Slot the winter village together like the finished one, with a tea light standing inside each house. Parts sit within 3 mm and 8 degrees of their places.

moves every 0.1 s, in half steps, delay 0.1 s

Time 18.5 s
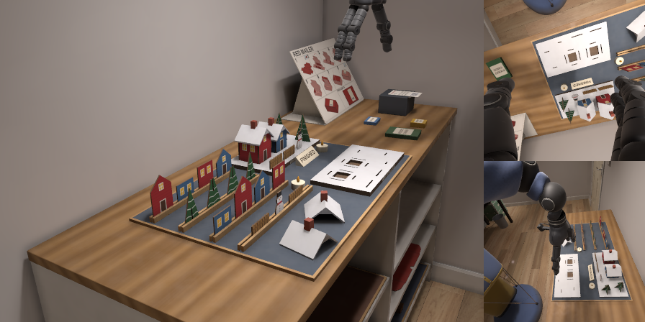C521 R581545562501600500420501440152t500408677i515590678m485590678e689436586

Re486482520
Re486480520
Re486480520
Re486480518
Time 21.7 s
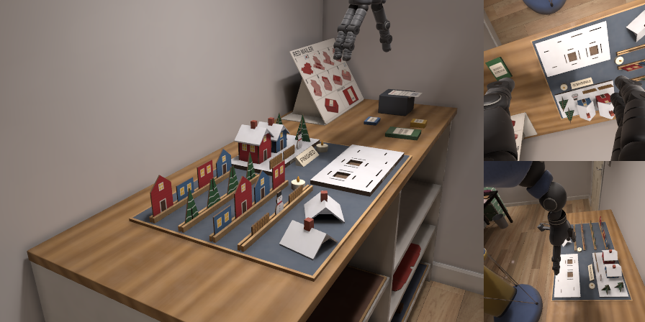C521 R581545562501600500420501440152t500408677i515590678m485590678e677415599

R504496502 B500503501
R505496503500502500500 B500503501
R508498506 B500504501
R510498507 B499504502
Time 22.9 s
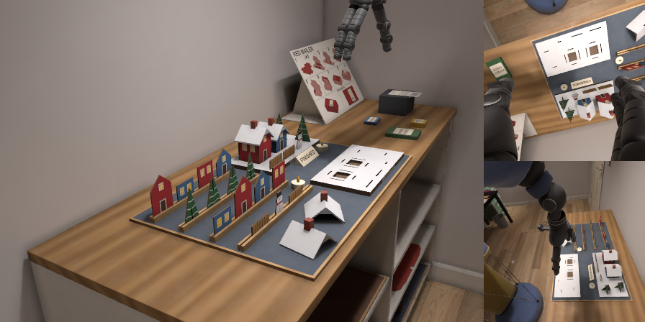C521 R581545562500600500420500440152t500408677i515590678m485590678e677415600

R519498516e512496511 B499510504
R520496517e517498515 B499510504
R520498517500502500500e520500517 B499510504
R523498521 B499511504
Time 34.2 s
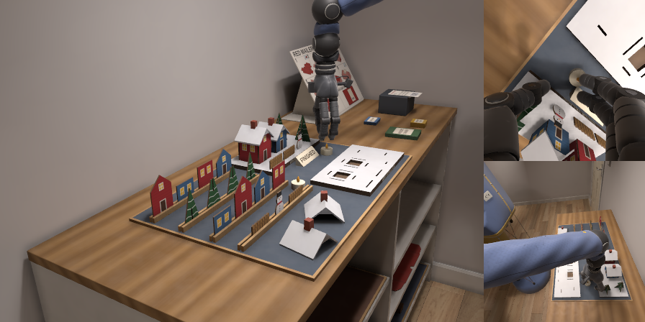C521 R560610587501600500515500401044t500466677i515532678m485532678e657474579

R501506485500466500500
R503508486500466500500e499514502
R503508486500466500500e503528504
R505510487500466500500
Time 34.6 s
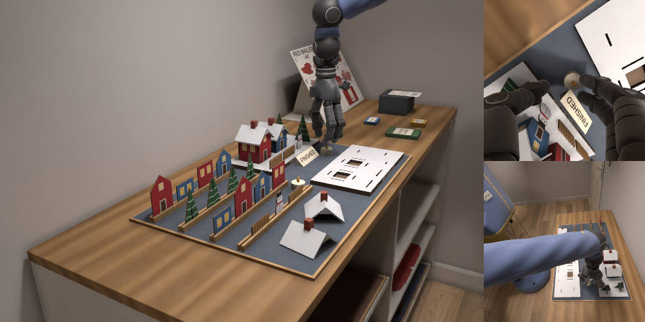C521 R560612585501600500539499408044t500466677i515532678m485532678e656475579

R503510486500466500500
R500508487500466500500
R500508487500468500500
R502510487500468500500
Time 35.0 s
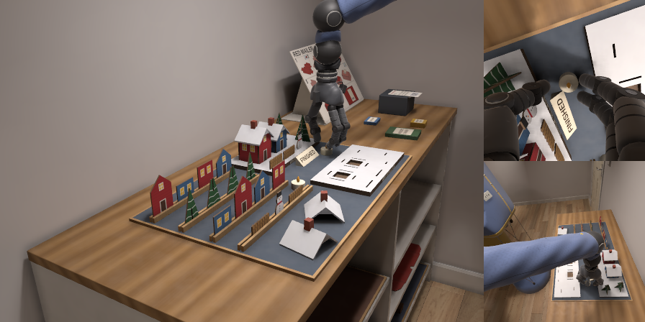C521 R560614582502600500561499421044t500466677i515532678m485532678e656477580

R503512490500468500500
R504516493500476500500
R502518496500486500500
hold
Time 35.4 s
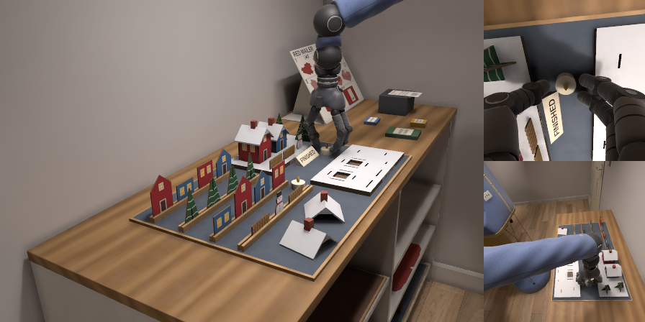C521 R561618581502600500575498434044t500466677i515532678m485532678e655478580

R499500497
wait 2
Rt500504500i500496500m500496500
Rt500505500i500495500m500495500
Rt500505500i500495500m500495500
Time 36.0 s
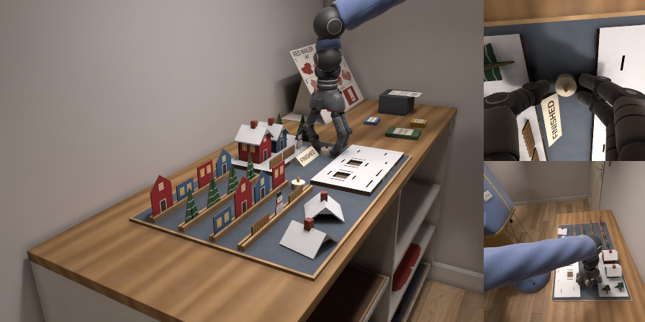C521 R561619581502600500576499435043t500467677i515532678m485532678e654479580

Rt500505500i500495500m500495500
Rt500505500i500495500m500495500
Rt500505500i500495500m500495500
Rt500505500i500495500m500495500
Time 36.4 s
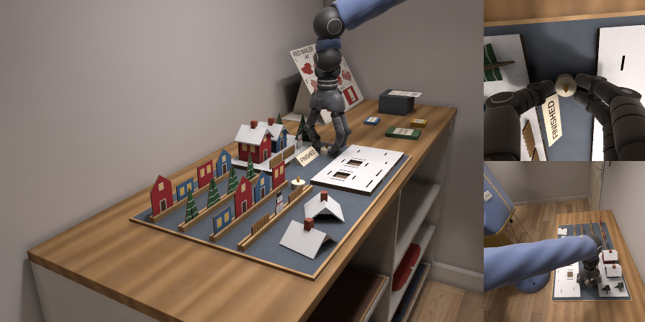C521 R561619581502600500576499435030t500473677i515526678m485525678e654479580

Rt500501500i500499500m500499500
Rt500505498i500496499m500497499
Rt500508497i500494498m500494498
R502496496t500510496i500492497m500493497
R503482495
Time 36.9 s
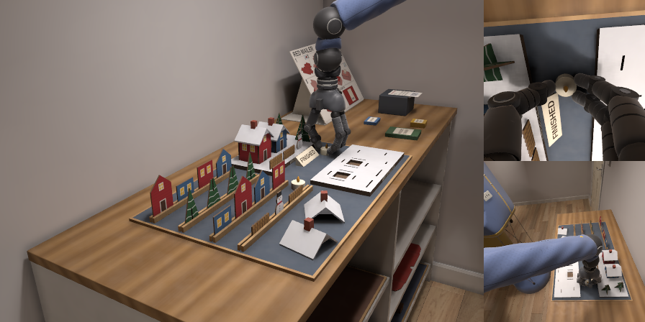C521 R561619581502600500576499435026t500475677i515524679m485523678e654479580

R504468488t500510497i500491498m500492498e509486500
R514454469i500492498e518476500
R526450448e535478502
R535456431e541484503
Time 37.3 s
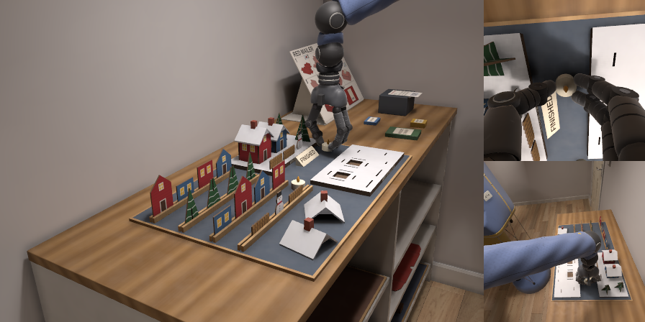C521 R562614579501600500576499435025t500475676i515524678m485523678e657475580

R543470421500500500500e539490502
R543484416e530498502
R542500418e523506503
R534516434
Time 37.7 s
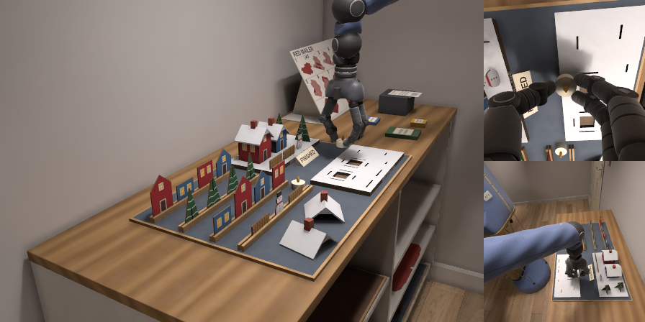C521 R570607563500600501576500435025t500475676i515524678m485523678e665472580

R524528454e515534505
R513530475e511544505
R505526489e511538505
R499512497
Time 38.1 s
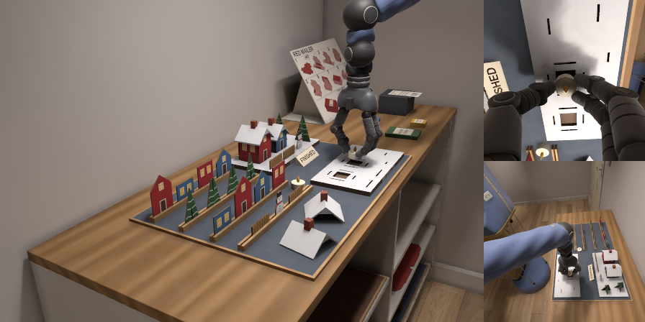C521 R576613553501600500576500435025t500475676i515524678m485523678e667478581

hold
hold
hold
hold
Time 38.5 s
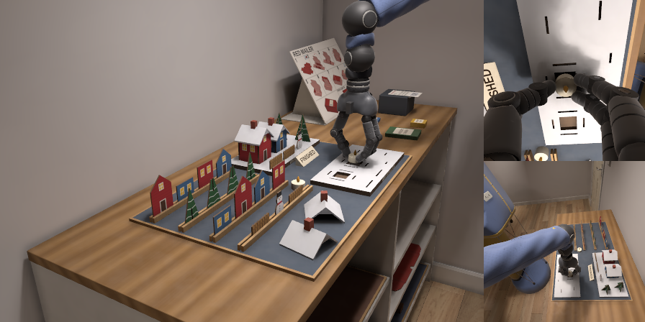C521 R576614553501600500576499435025t500475676i515524678m485523678e667480581

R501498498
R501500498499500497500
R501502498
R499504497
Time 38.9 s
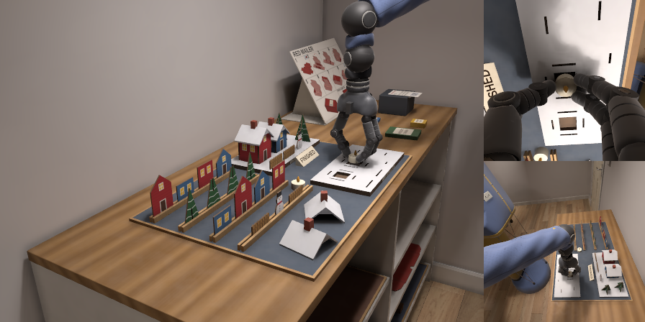C521 R576615553502600500576498435025t500475676i515524678m485523678e667480581

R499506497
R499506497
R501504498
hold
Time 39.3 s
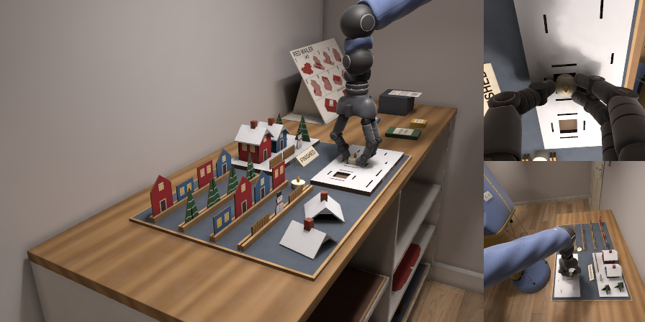C521 R576617553502600500576498435025t500475676i515524678m485523678e666481581

hold
hold
Rt500505499i500496499m500496499
Rt500499500i500499500m500499500
Rt500499500i500502500m500502500
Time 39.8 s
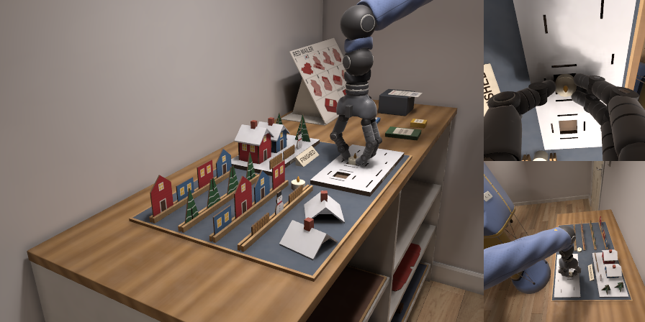C521 R576617553502600500576498435026t500475677i515524678m485523678e666481581

Rt500498500i500503500m500503500
Rt500497500i500504500m500504500
Rt500492500i500508500m500508500
hold
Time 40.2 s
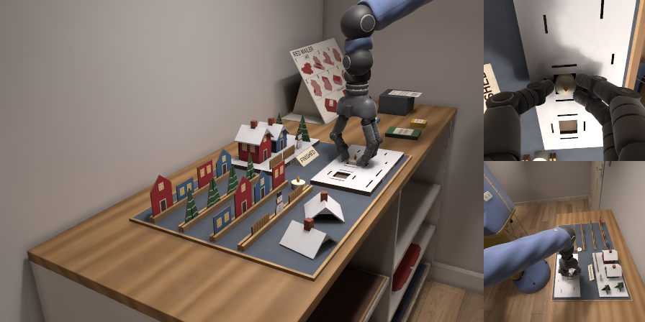C521 R576617553502600500576498435033t500471677i515527679m485526678e666481581

hold
hold
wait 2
R500496496
R500488496500496500500
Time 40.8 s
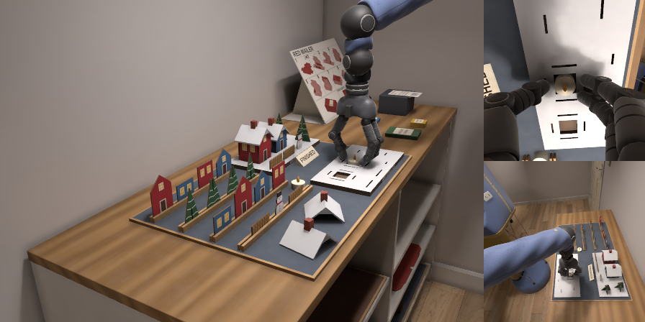C521 R576617553502600500576498435045t500465677i515533679m485532678e666481581

R499474497500490500500
R495464493500482500500
R487464486500472500500
R479468480500466500500
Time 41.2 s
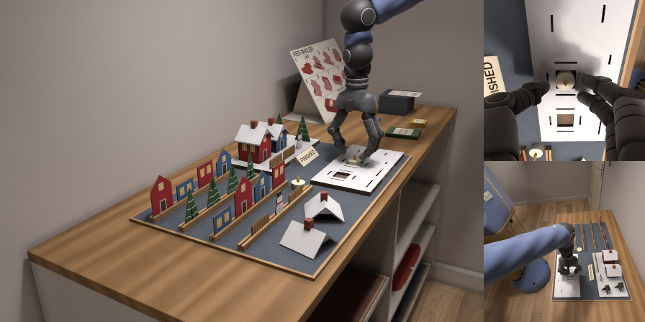C521 R575612553502600500582498443045t500465677i515533679m485532678e667479581

R474472480500464500500
R472476479500464500500e471482496
R472480477500464500500e471480496
R471482474502464501500
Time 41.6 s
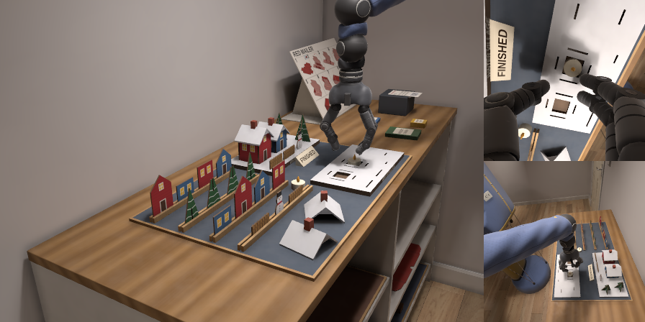C521 R569606548502600500595498469045t500465677i515533679m485532678e659474580

R471482474502464501500
R470482476500464500500
R470486476500464500500
R470488476500464500500
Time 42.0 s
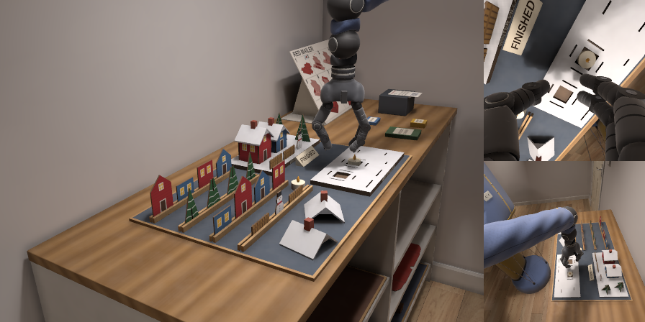C521 R563604544502600501600498492045t500465677i515533679m485532678e654472579

R469488473500464500500
R469488473499466502500e466488492
R469490473499464502500
R471490474500464500500
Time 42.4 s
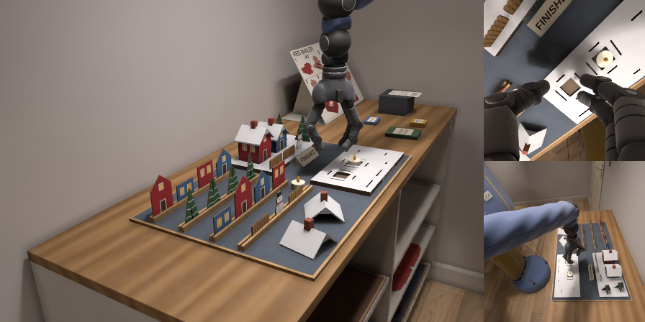C521 R556602539501600501598499518045t500465677i515533679m485532678e646469577

R469492473500464500500
R466492474500464500500
R467492472500464500500
R469494473500464500500
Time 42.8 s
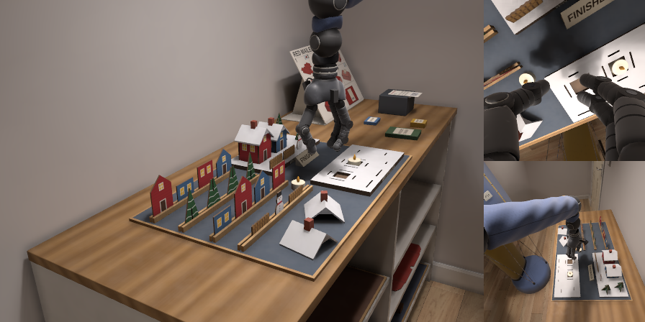C521 R549601534501600500590499544045t500465677i515533679m485532678e638467575

R469496473499464502500
R469496473499466502500e466492487
R471498474500466500500
R468498475500464500500
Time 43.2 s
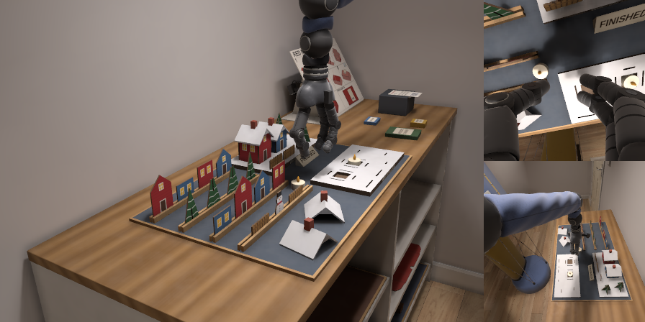C521 R543601529501600500575499566045t500465677i515533679m485532678e629465572

R469502473500464500500
R471504474500464500500
R472508475500464500500
R473512477499464502500
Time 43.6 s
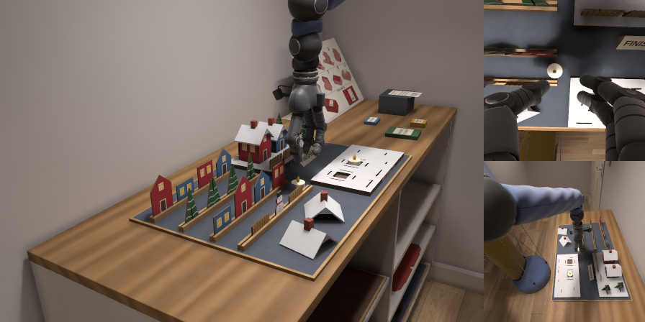C521 R536602524501600500555499584045t500465677i515533679m485532678e621464568

R475518478499464502500
R483524485502470501500
R491528491502480501500
R497522496500490500500
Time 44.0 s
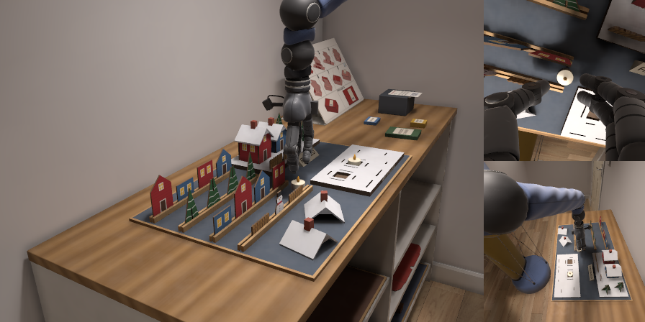C521 R532607521501600500534499594045t500465677i515533679m485532678e614466566

hold
R502498496
hold
hold
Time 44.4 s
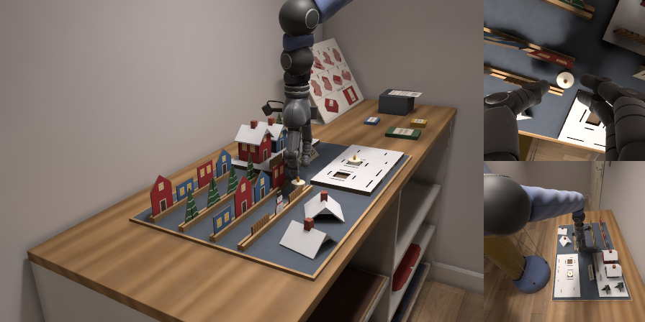C521 R532609521501600500531500595045t500465677i515533679m485532678e613468565

R499512497e496508500
R499530497e493518501
R502538496
R504534497502500501500
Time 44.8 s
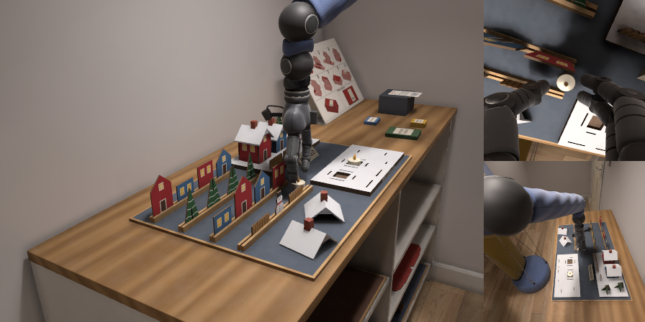C521 R531613520501600500531500595045t500465677i515533679m485532678e612469565

R501526498
R501518498
R502508496
hold
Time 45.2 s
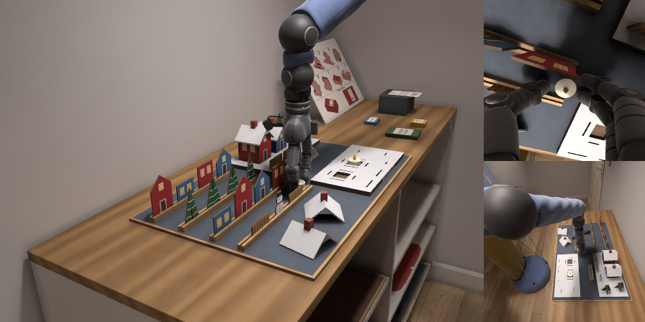C521 R532619520501600500531499595045t500465677i515533679m485532678e610473565

hold
Rt500505500i500495500m500495500
Rt500506500i500494500m500494500
Rt500506500i500494500
Rt500506500i500494500m500494500
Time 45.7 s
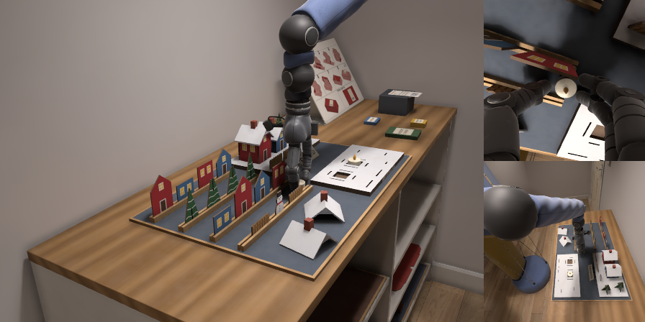C521 R532619520501600500531499595038t500469677i515530679m485529678e610473565

Rt500506500i500494500m500494500
Rt500506500i500494500m500494500
Rt500501499i500494499m500499499
Rt500500499i500497499m500500499
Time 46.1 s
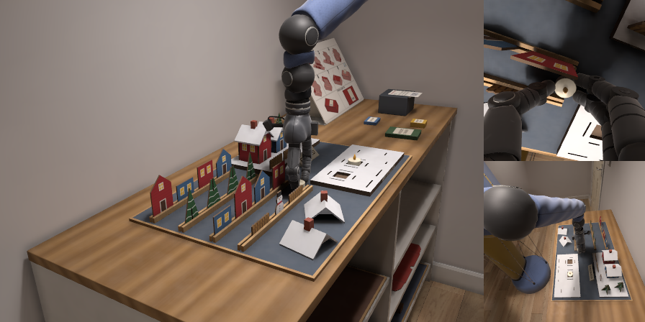C521 R532619520501600500531499595027t500474677i515523679m485525679e610473565

Rt500506498i500497499m500495498
Rt500511497i500495498m500492498
R499494497
R499480497
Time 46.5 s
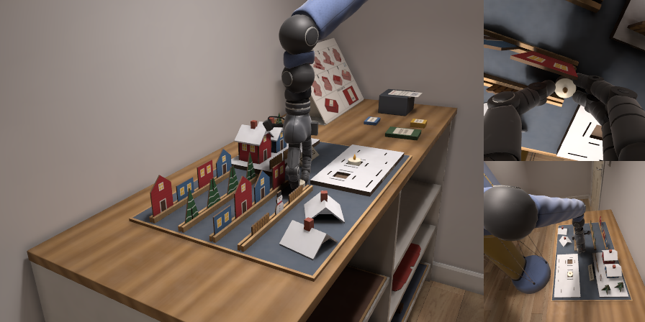C521 R532619520501600500531499595026t500475677i515522678m485524678e610473565

R502464496500504500500
R505460498500516500500i500494498
R511466501500528500500
R514472503500536500500
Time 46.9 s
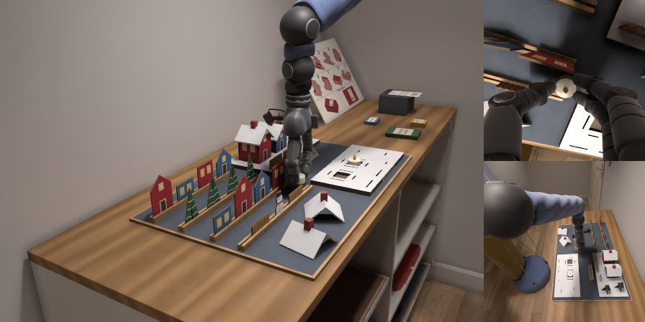C521 R532614520500600500536499593025t500475677i515522678m485524678e612470566

R518476505500538500500e524494510
R521480506500538500500t500510497i500493498m500491498
R526482506500538500500t500511497
R527486509498538499500t500511496i500492497m500490497
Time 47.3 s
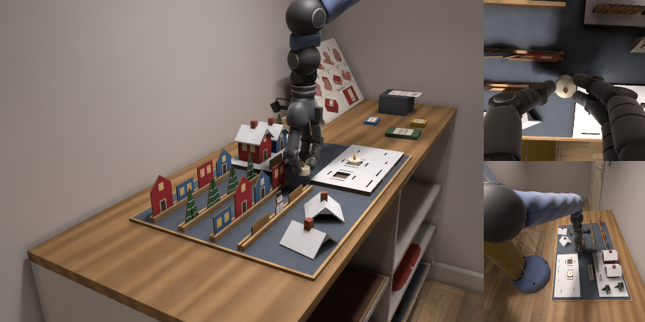C521 R535609522500600500559500580025t500475677i515522678m485524678e618469568

R527488509498536499500
R528490507500536500500
R528490507501536498500i500492498
R528492507501536498500
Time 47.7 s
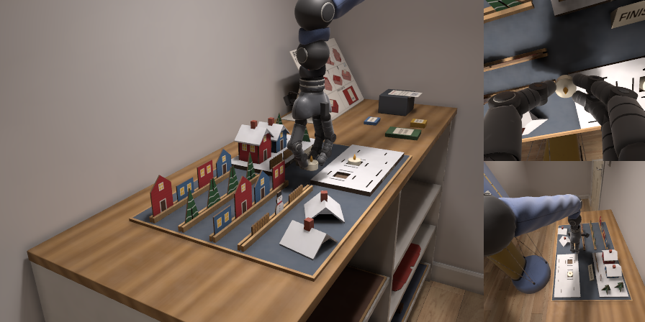C521 R542606525500600500581500558025t500476677i515522678m485524678e626470572

R527494509500538500500e530504511
R529494510500538500500
R529494510500536500500
R529498508501536498500
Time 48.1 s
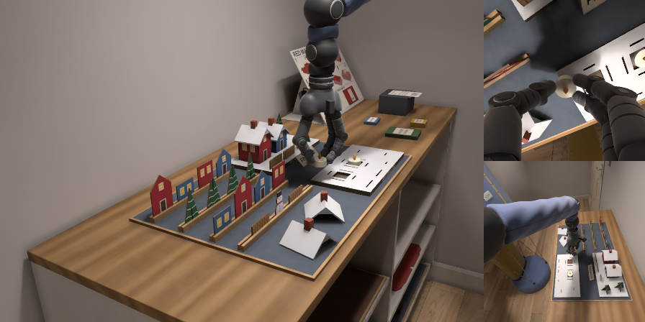C521 R547605527500600500593500537025t500476677i515522678m485524678e631470573

R528500507501536498500
R528500507500538500500
R528500507500538500500
R529502508500536500500
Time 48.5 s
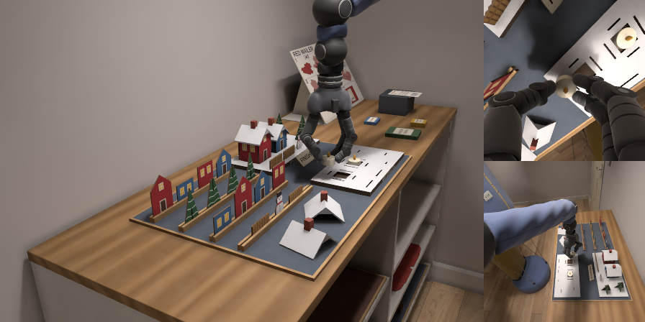C521 R553606529501600500599499511025t500476677i515522678m485524678e638473576

R527504509500536500500e529510508
R525508508500536500500e528510507
R523512507500536500500e526514506
R522518505500536500500
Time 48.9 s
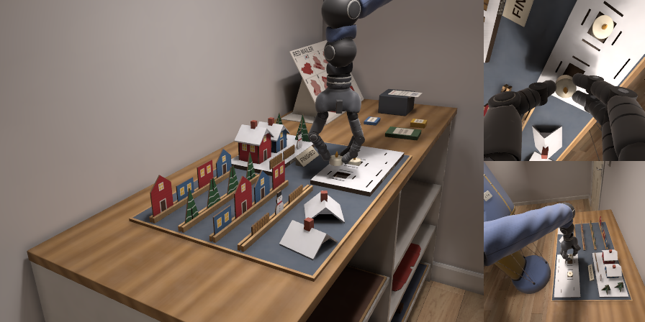C521 R559608532500600500598500480025t500476677i515522678m485524678e645475578

R517520502500536500500
R511522501501528498500
R504524497501516498500
R499514497500508500500
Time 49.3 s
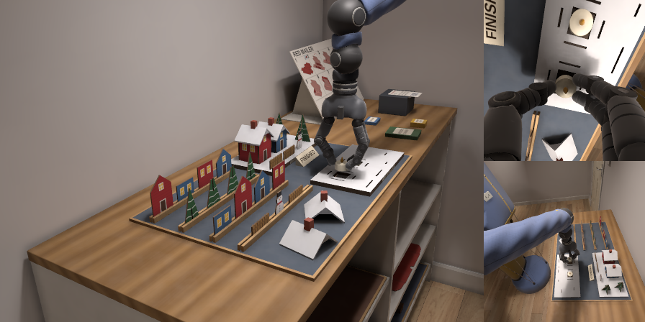C521 R562613533501600500591499459025t500476677i515522678m485524678e647480578

hold
hold
hold
R502498496
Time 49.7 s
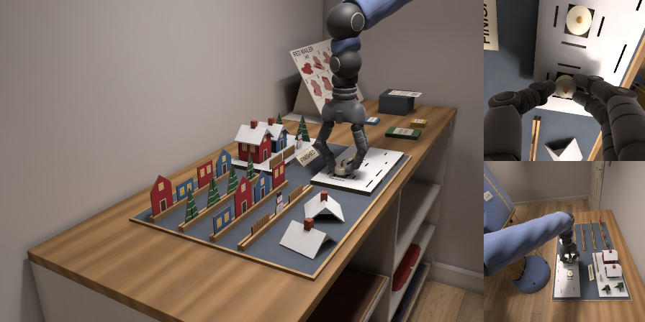C521 R562614533501600500590499457025t500476677i515522678m485524678e647480579

R499500497501498498500
R499504497
R499504497
R502506496
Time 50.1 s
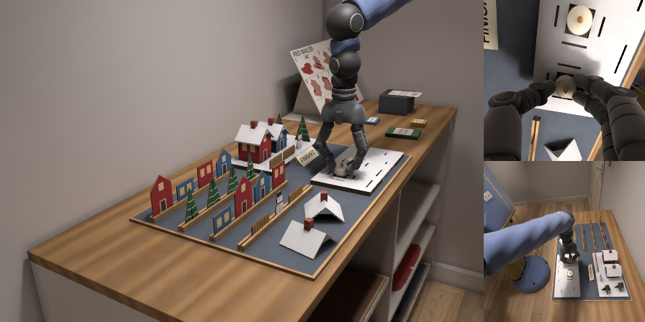C521 R562615533502600500590499457025t500476677i515522678m485524678e646480578

R502506496
R502506496
hold
hold
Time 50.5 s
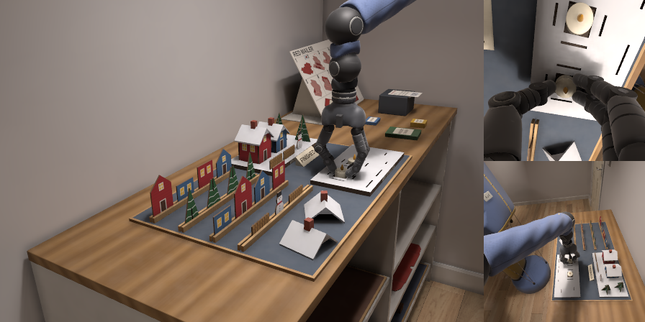C521 R562617533502600500590498457025t500476677i515522678m485524678e646482578

hold
Rt500506499i500496499m500495499
Rt500501500i500499500m500499500
Rt500499500i500501500m500501500
Rt500498500i500503500m500503500
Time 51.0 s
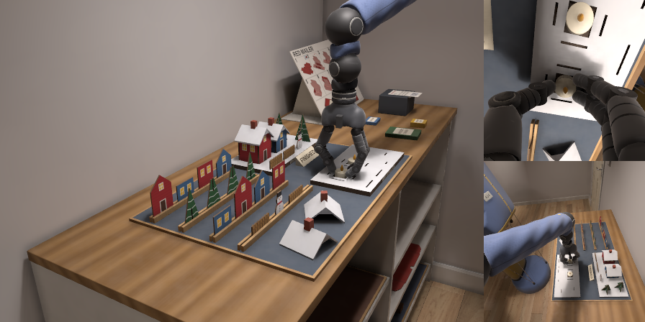C521 R562617533502600500591499457027t500474677i515523679m485525679e646482578

Rt500497500i500504500m500504500
Rt500493499i500508499m500507499
Rt500495499m500505499
Rm500502500
Ri500502500
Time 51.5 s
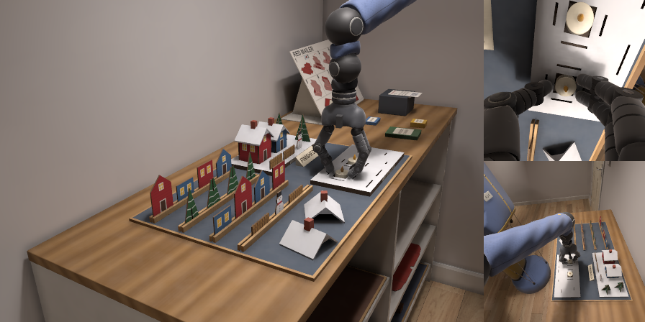C521 R562617533502600500591499457039t500468677i515529678m485531678e646482578

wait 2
R499496497
R499488497
R501472498
R502470496
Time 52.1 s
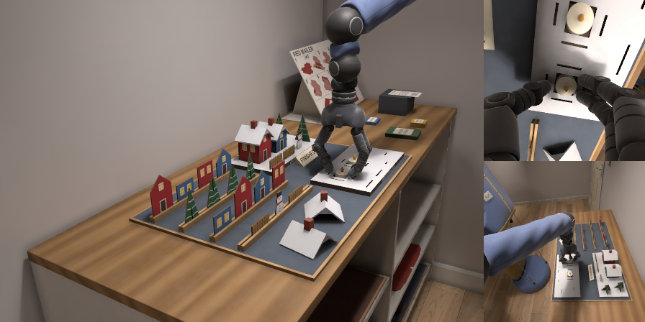C521 R562616533502600500591499458041t500468676i515531678m485531678e646481578

R502484496
R502500496
hold
hold
